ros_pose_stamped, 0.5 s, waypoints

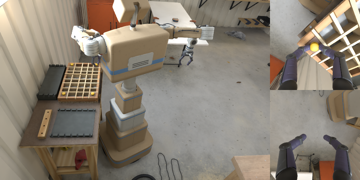R -30 -549 191, 0 0 -100, 41 91 0, 49, tips 0 -33 146, 0 33 147. L 421 127 79, 2 0 -100, -46 89 -1, 21, tips 0 18 146, 0 -20 146. Base. Camera -949 575 1137, 60 -40 -69, -49 -87 8
right_pose: {position: {x: -0.0297, y: -0.5485, z: 0.1908}, orientation: {x: 0.211, y: 0.978, z: 0.001, w: 0.001}}
right_gripper: {position: 0.0494}
right_thumb: {thumb_x: 0.0000, thumb_y: -0.0334, thumb_z: 0.1461}
right_index: {index_x: 0.0000, index_y: 0.0326, index_z: 0.1466}
left_pose: {position: {x: 0.4211, y: 0.1266, z: 0.0789}, orientation: {x: -0.236, y: 0.972, z: -0.002, w: 0.011}}
left_gripper: {position: 0.0213}
left_thumb: {thumb_x: 0.0000, thumb_y: 0.0179, thumb_z: 0.1455}
left_index: {index_x: 0.0000, index_y: -0.0199, index_z: 0.1459}
base: {forward: 0.0000, left: 0.0000, turn_left: 0.000}

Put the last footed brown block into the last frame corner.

right_pose: {position: {x: -0.0298, y: -0.5486, z: 0.1908}, orientation: {x: 0.211, y: 0.978, z: 0.001, w: 0.001}}
right_gripper: {position: 0.0497}
right_index: {index_x: 0.0000, index_y: 0.0337, index_z: 0.1464}
left_pose: {position: {x: 0.4208, y: 0.1268, z: 0.0747}, orientation: {x: -0.236, y: 0.972, z: -0.002, w: 0.011}}
left_gripper: {position: 0.0064}
left_thumb: {thumb_x: 0.0000, thumb_y: 0.0149, thumb_z: 0.1450}
left_index: {index_x: 0.0000, index_y: -0.0144, index_z: 0.1444}
base: {forward: 0.0002, left: 0.0000, turn_left: 0.000}
